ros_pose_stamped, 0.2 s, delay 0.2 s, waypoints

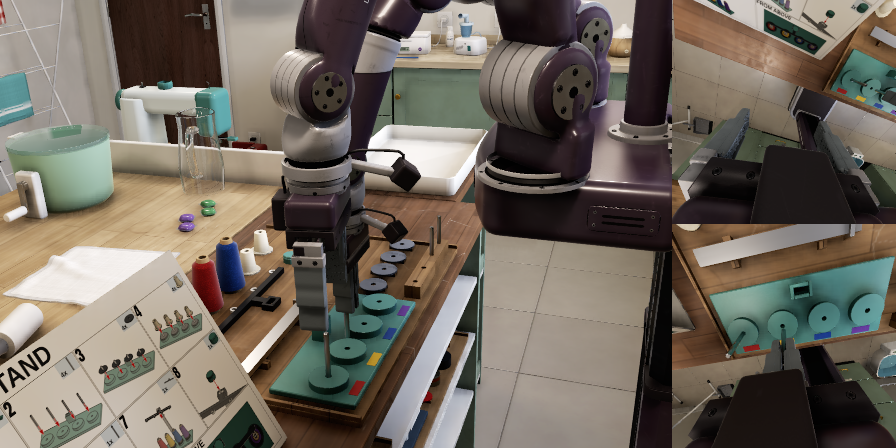R 331 132 115, -1 -1 -100, 0 -100 1, 7. L 244 412 283, 0 -1 -100, 18 -98 1, 94. Base. Camera -40 1059 650, 35 -86 -38, -93 -36 -4
right_pose: {position: {x: 0.3306, y: 0.1325, z: 0.1155}, orientation: {x: 1.000, y: 0.002, z: -0.006, w: 0.007}}
right_gripper: {position: 0.0069}
left_pose: {position: {x: 0.2439, y: 0.4125, z: 0.2826}, orientation: {x: 0.996, y: 0.090, z: 0.000, w: 0.004}}
left_gripper: {position: 0.0940}
base: {forward: 0.0000, left: 0.0000, turn_left: 0.000}

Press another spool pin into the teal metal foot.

right_pose: {position: {x: 0.3312, y: 0.1343, z: 0.1062}, orientation: {x: 1.000, y: 0.004, z: -0.002, w: 0.000}}
right_gripper: {position: 0.0000}
left_pose: {position: {x: 0.2442, y: 0.4123, z: 0.2826}, orientation: {x: 0.996, y: 0.090, z: 0.000, w: 0.004}}
base: {forward: 0.0004, left: -0.0005, turn_left: -0.001}
